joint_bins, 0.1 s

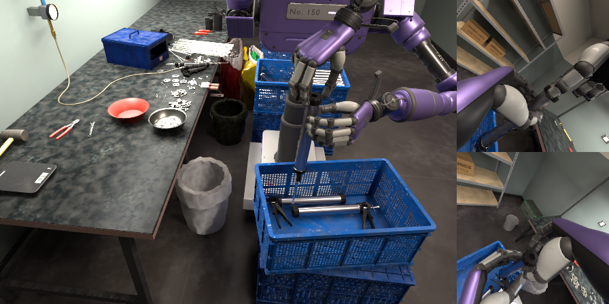R joints 145 -4 -126 97 117 -84 132, 665 -28 1104, -3 0 -100, 55 -84 -1, 70, tips 27 34 218, 42 129 219, 11 130 219, -17 70 116, -37 68 104. L joints 42 45 -61 123 2 -17 141, 662 -23 1015, 0 -100 -3, -100 0 1, 44, tips 25 -46 217, 36 -116 220, 7 -116 219, -21 -115 213, -48 -115 191. Torso joints 405. Camera 1700 -213 1635, -78 -9 -62, -12 99 0

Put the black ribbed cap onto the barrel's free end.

121 138 139 137 109 128 117 106 128 128 128 128 128 128 128 128 128 128 128 128 128 128 128 127 129 129 128 128 129 128 44 128 128 128 128 128 128 128 128 128 128 128 128 128 128 128 128
